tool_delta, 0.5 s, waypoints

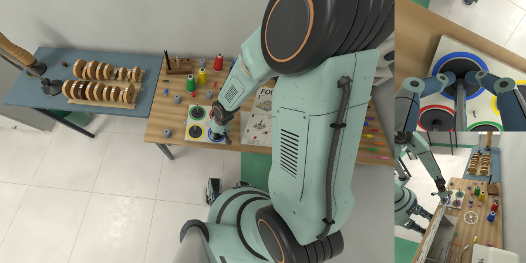R 100 703 268, 0 100 -1, -98 0 19, 18, tips 0 -17 146, 14 8 146, -15 9 146. Base. Camera 740, 0 93 36, 100 0 0

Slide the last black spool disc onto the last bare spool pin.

R500500500500500500508t500497500i503502500m496502500
